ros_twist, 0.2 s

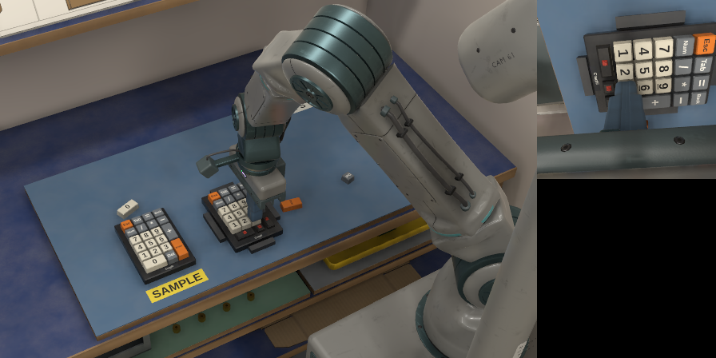R 434 146 54, 2 1 -100, 100 -4 2, 0. Camera -366 642 1104, 58 -38 -72, -52 -85 3

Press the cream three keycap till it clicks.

twist: {linear: {x: 0.000, y: 0.001, z: -0.004}, angular: {x: 0.00, y: 0.00, z: 0.00}}
gripper: {position: 0.000}
